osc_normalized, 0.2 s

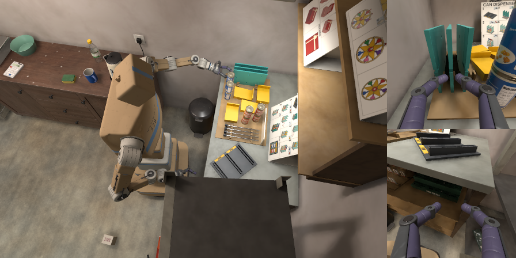R 334 -251 785, 85 11 -52, 17 -98 6, 40, tips 0 -29 146, 0 28 147. L 582 530 893, 95 -14 -27, -15 -99 0, 13, tips 0 15 146, 0 -15 147. Base. Camera 357 -632 2306, -3 44 -90, 100 4 -1

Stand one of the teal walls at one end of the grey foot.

[0.000, 0.000, 0.000, 0.000, 0.000, 0.000, 0.37, 0.000, 0.000, 0.000, 0.000, 0.000, 0.000, 0.063, -0.009, -0.018, 0.000, 0.000, 0.000, 0.78, 0.000, 0.000, 0.000, 0.000, 0.000, 0.000, 0.000, 0.000, 0.000]
